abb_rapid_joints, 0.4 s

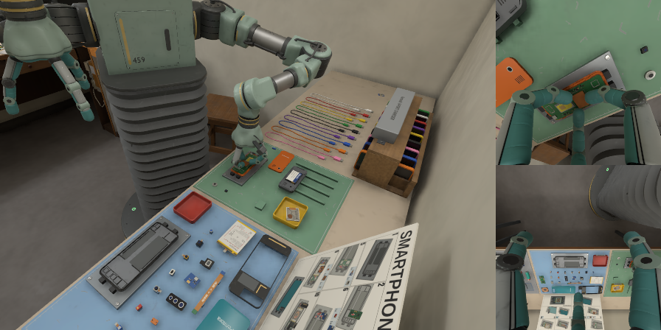R joints 107 48 -74 117 -120 141 110, 390 -229 314, 0 0 -100, 0 100 0, 142, tips 0 -82 147, 71 41 147, -71 41 147. L joints 78 45 -95 122 -135 100 -14, 404 188 27, 0 0 -100, 48 -88 0, 22, tips 0 19 133, 16 -9 132, -17 -10 132. Torso joints 344. Base. Camera 981 -130 584, -66 38 -65, 45 89 6
T_ROB_R: MoveAbsJ [106.6,48.5,-74.0,117.4,-120.4,140.6,110.3], vmax, fine, tool0;
T_ROB_R: g_MoveTo 142.1;
T_ROB_R: Set_thumb [0.0,-81.8,146.7];
T_ROB_R: Set_index [70.7,40.8,146.7];
T_ROB_R: Set_middle [-70.7,40.8,146.7];
T_ROB_L: MoveAbsJ [77.9,44.6,-94.5,121.5,-135.4,100.3,-13.9], vmax, fine, tool0;
T_ROB_L: g_MoveTo 22.4;
T_ROB_L: Set_thumb [0.0,19.2,132.7];
T_ROB_L: Set_index [16.0,-9.1,132.3];
T_ROB_L: Set_middle [-17.4,-9.5,132.3];
Set_torso [344.2];
Set_base [0.0,0.0,0.0];

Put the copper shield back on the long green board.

T_ROB_L: MoveAbsJ [77.6,44.7,-94.7,121.3,-135.6,100.0,-14.0], vmax, fine, tool0;
T_ROB_L: g_MoveTo 7.4;
T_ROB_L: Set_thumb [0.0,15.7,130.6];
T_ROB_L: Set_index [13.0,-6.1,130.3];
T_ROB_L: Set_middle [-13.3,-6.0,129.4];
Set_base [0.1,-0.1,0.0];
